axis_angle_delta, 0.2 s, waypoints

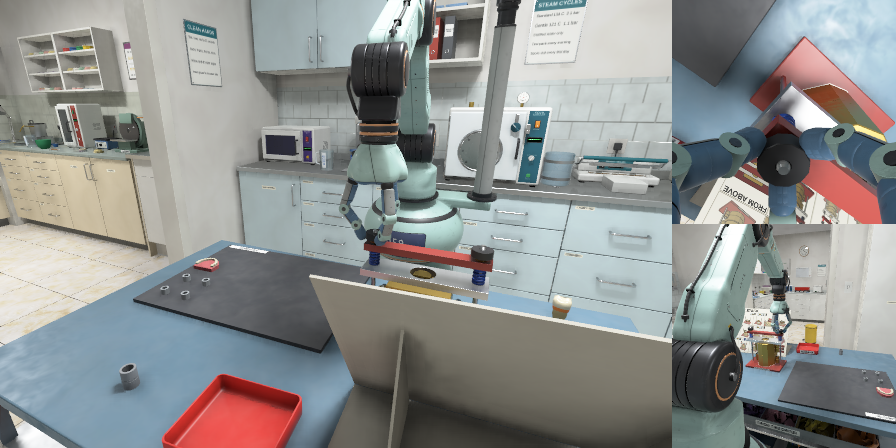R 555 61 1061, 0 1 -100, -20 98 1, 25, tips 0 -21 146, 17 9 145, -19 10 146. Base. Camera 1071 222 1262, -86 -39 -32, -41 91 0

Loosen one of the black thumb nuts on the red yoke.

position: 0.1 0.0 0.2; rotation: 0.00 -0.01 1.00 50.9; gripper: 1.1; thumb: 0.0 1.3 -0.6; index: -1.4 -0.9 -0.8; middle: 1.6 -1.0 -0.9
base: 0.0 0.0 0.0
